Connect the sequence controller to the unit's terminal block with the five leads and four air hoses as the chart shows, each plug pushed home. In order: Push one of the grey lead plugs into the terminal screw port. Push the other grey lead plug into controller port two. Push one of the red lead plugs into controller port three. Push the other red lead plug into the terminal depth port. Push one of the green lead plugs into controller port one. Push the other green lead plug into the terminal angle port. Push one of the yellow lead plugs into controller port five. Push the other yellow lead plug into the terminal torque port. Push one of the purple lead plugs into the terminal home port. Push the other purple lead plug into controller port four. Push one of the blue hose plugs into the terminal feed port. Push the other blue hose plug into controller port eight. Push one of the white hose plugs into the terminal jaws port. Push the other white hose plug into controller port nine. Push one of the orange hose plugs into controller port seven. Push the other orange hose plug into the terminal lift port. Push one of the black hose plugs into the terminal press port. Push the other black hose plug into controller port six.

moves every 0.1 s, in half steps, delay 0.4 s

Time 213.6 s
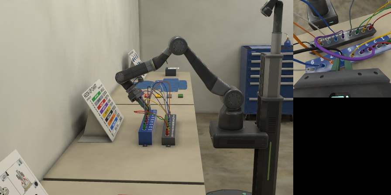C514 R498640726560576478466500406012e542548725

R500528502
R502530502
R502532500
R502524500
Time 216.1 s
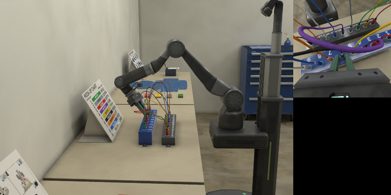C514 R496646727560577479466501406020e539552725

R384470523511500532540
R392482522508500529540
R418488516507500521540
R451492511505500513540
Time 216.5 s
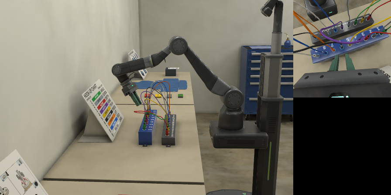C514 R484632731547587484465501406020e542548726

R480496504501500506523
R496498501
hold
hold
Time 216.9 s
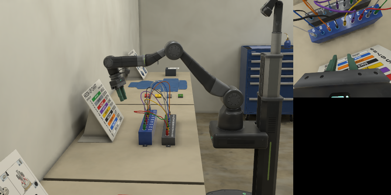C514 R462627735529595490465500406043e536555726

hold
hold
hold
hold
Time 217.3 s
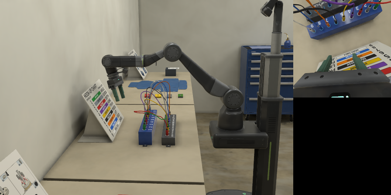C514 R459627736526596490465500406066e534557726

hold
hold
hold
hold
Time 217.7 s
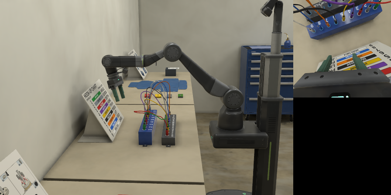C514 R459627735526596490465500406066e534557726

hold
hold
hold
hold
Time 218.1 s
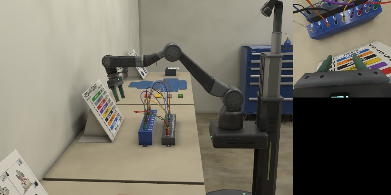C514 R459627735526596490465500406066e534557726

done
